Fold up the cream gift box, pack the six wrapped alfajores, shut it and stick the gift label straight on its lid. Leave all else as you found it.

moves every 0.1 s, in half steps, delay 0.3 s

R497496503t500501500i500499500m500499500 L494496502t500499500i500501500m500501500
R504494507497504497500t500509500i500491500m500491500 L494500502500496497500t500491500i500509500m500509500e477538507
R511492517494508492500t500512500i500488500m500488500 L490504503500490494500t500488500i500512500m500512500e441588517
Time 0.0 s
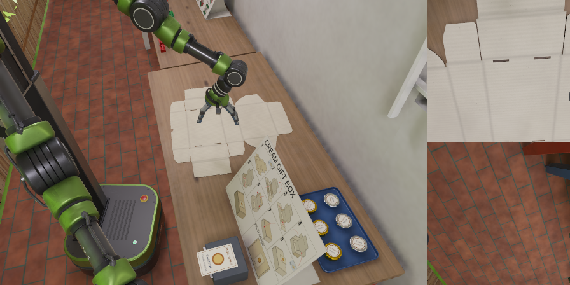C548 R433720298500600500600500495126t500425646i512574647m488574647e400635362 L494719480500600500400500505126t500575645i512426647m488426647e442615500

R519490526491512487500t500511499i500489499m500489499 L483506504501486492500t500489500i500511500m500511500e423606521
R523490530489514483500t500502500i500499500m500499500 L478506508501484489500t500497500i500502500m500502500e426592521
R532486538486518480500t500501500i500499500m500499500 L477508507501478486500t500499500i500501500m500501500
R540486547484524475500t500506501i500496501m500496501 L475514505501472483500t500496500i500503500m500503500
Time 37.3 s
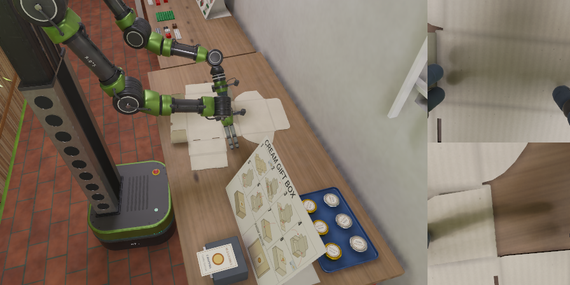C548 R509755495522598499510496401126t500426646i512573647m488573647e418671464 L503753540517599502510500401099t500559646i512443647m488442647e411669564

R497424497499502517500i500489500m500489500 L424498463500500506500
R497458500500502531500t500497500i500488500m500488500 L426500463498500507500
R498486504501502541500i500488500m500488500 L429502463498500507500
R498502504502500543500i500488500m500488500 L432502466499500508500
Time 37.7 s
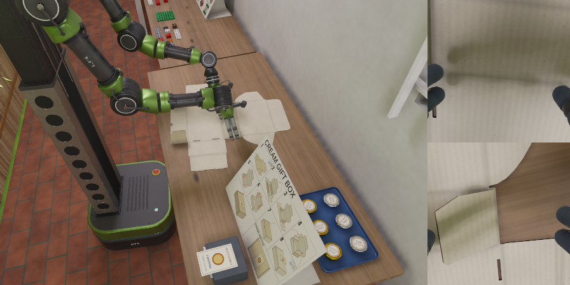C548 R509743495521598496510494401111t500429646i512558647m488558647e415672464 L494753536514599502510500401099t500559646i512443647m488442647e402672564

R495516504503500540500i500488500m500488500 L436506468
R494530502502502530500i500488500m500488500 L443512473500500506500
R493540501500502518500i500488500m500488500 L459520483
R496548501i500488500m500488500 L477526491
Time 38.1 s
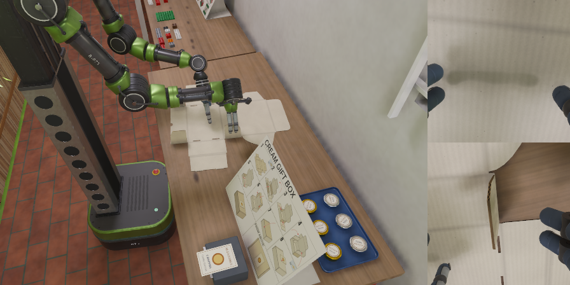C548 R508738495500600497510497401100t500426646i512543647m488543647e426668465 L481754529510600501510500401099t500559646i512443647m488442647e392675564

R497550500i500488500m500488500 L490530498
R498550501t500505501i500498499m500498499 L497528500
R497534500t500517503i500494498m500494498 L500520500
Rt500506499i500496500m500496500 L498520501
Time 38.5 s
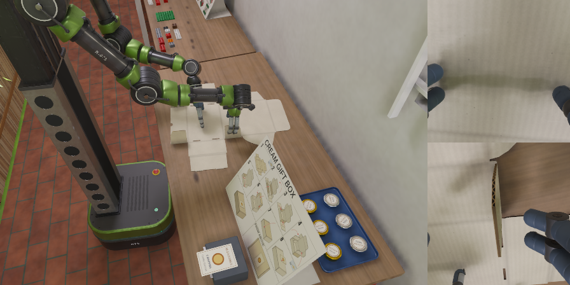C548 R507745495486599498510499400086t500426646i512529647m488529647e435663466 L473757526507600501510501401099t500559646i512443647m488442647e387676564

Rt500508498i500497501m500497501
Rt500506498i500499501m500498501
Rt500510499 Lm500503502
Rt500511500
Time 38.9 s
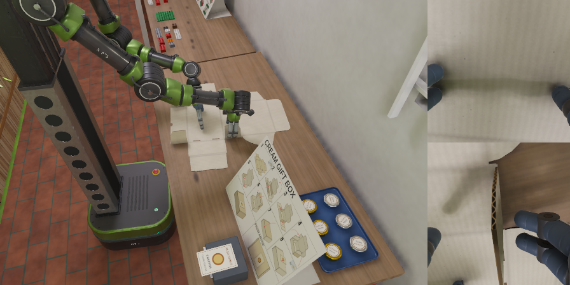C548 R507751495486599498510499401067t500437647i512521646m488521646e439660467 L473758525507600501511500401100t500558646i512443647m488440645e389675564

R500500500t500512500
Rt500512500 Lt500502500m500504502
Rt500512500
Rt500512500
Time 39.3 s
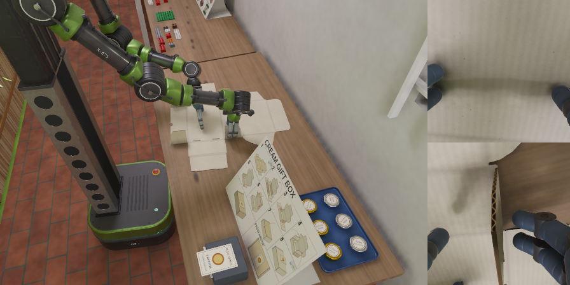C548 R507751495486599498510499400054t500448646i512521647m488520646e439660467 L473758525506600501511501401099t500558646i512443647m488440646e389675564

Rt500512500 Lm500505503
Rt500512500
Rt500512500 Lt500502500
Rt500505499i500496499m500497499 Lm500506502
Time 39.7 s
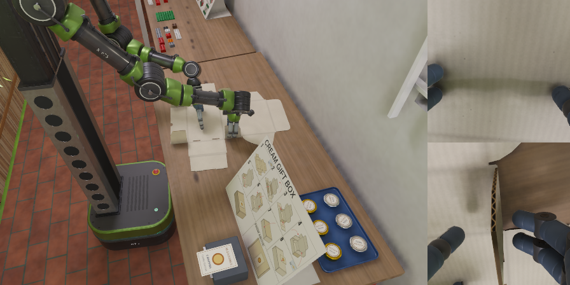C548 R507751495486599498510499400041t500462646i512521647m488520646e439660467 L473758525506600501511501401100t500559645i512443647m488440646e389675564

Rt500513495i500488496m500489496
R500500500501500502500t500505500i500495500m500496500
R500500497503500500500t500502501i500498501m500498501 Lm500506502
R502500496t500500502i500499502m500500502 Lt500502500
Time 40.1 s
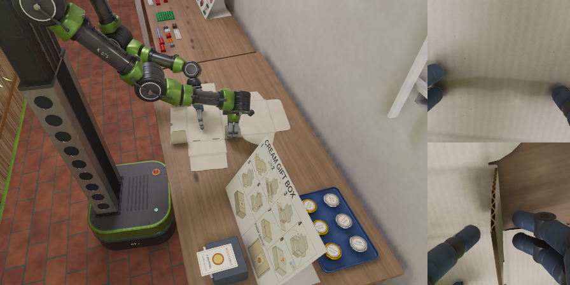C548 R507751495486599498510499400027t500475645i512520646m488519646e439660467 L473758525506600502511501401099t500559645i512443647m488441647e389675564

Rt500503501i500497501m500497501 Lm500506502
Ri500496500m500496500 Lt500503500m500507502
R500500500t500504500i500495500m500495500
Rt500505500i500495500m500495500
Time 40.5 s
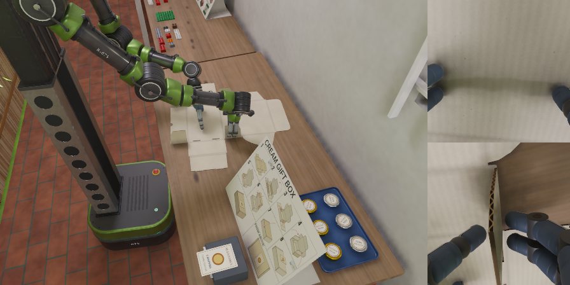C548 R507751495486599499510500400017t500480645i512514646m488514646e439660466 L473758525506600502511501401100t500559645i512443647m488441647e389675564

Rt500505500i500495500m500495500
R497500500502500493500t500505500i500495500m500495500
R489496499503500479500t500505500 Lm500507502
R480494498505500466500t500502499i500498499m500499499
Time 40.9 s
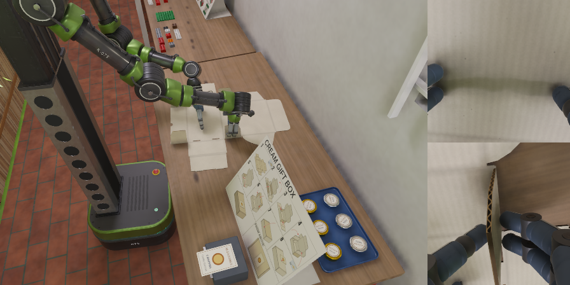C548 R507751495486599499510500400005t500486645i512508647m488508647e439660466 L473758526506600502511501401100t500559645i512443647m488441647e389675564

R473492496505500459500t500510495i500491495m500492496 Lm500508501
R472492498505500456500t500518490i500485492m500486493
R472494498505500454500t500521488i500482491m500483491
R472498498505500456500 Lm500508502
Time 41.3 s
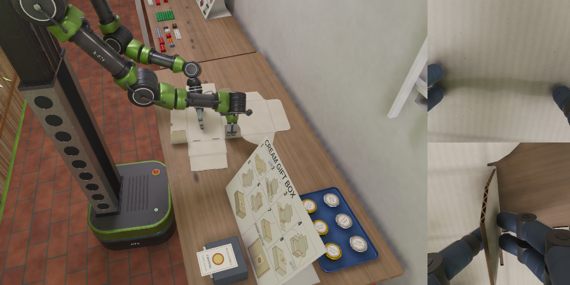C548 R506751495496600500510500400001t500488646i512506647m488506647e430666465 L473758526506600502511501401100t500559645i512443647m488441647e389675564

R469500498504500462500
R466502497504500471500 Lt500502500
R463504497502500480500
R463508497502500487500 Lm500509503
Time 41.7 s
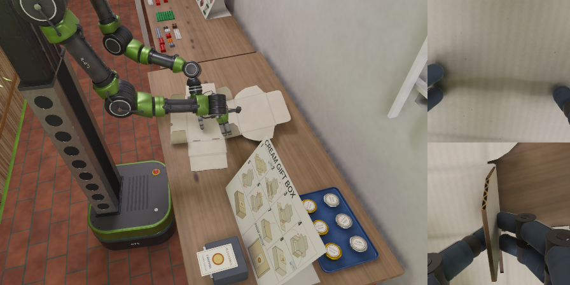C548 R503750494526597503510500400000t500491644i512505646m488505646e406675462 L473758526506600502511501401100t500560645i512443647m488441646e389675564

R465514499502500493500
R465518499502498493500 Lt500499500
R465524499500498494500
R462530498502498496500 Lt500498501m500510503
